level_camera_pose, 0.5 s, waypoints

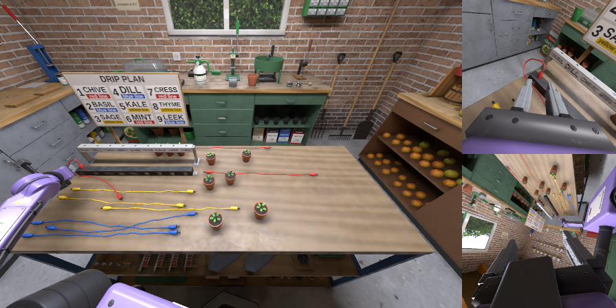R 422 45 73, -65 51 56, -37 44 -82, 94. L -692 488 434, -49 45 75, 78 -16 60, 30. Base. Head 15 42. Camera 606, 0 67 74, 100 0 0
R605511268435551556463544418094 L327622359451545575578484560030 B500500500 E500500

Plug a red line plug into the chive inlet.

L348622353467583544542471586030
